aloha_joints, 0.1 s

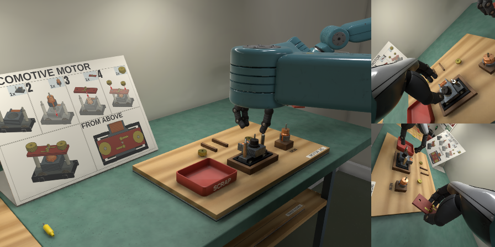R joints 114 63 -117 105 95 -39 -1, 521 -264 126, 0 0 -100, 75 66 0, 29, tips 14 25 124, 24 69 125, 7 69 125. L joints 95 20 -93 104 50 -79 81, 517 11 126, 0 0 -100, -99 15 0, 41, tips 15 -19 124, 24 -75 126, 6 -75 125. Torso joints 296. Base. Camera 114 822 472, 57 -74 -36, -79 -61 1
[1.660, 0.345, -1.628, 1.820, 0.872, -1.378, 1.410, 0.43, 0.015, -0.019, 0.124, 0.024, -0.075, 0.126, 0.006, -0.075, 0.125, 1.990, 1.097, -2.046, 1.837, 1.653, -0.677, -0.023, 0.30, 0.014, 0.025, 0.124, 0.024, 0.069, 0.125, 0.007, 0.069, 0.125, 0.296, 0.000, 0.000, 0.000]

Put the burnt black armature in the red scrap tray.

[1.658, 0.347, -1.629, 1.820, 0.871, -1.375, 1.408, 0.43, 0.015, -0.018, 0.124, 0.024, -0.075, 0.125, 0.006, -0.075, 0.125, 1.988, 1.099, -2.045, 1.835, 1.656, -0.681, -0.031, 0.15, 0.015, 0.040, 0.121, 0.023, 0.062, 0.123, 0.006, 0.062, 0.123, 0.296, 0.000, 0.000, 0.000]
